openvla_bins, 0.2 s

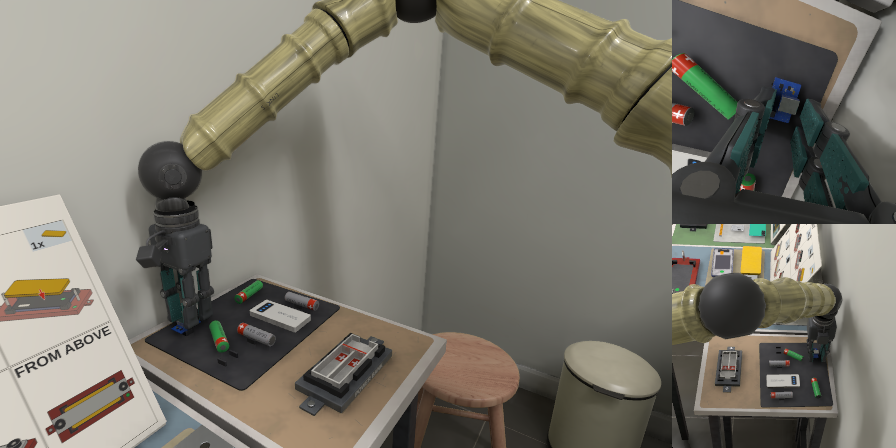R -242 141 674, 0 95 33, -84 -17 51, 28. Camera 1186, -1 -94 -33

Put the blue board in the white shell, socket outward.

128 128 128 128 128 128 22
